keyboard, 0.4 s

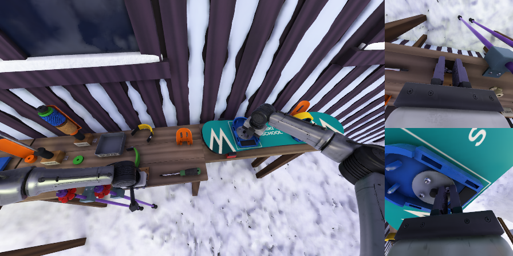R 307 598 373, 1 100 1, 72 0 -69, 9. L -243 646 131, 0 100 0, -99 0 -11, 19. Base. Head -6 55. Camera 662, 0 82 57, 100 0 0

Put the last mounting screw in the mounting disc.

R> x9 L> d7 r38 w24 q4 x19
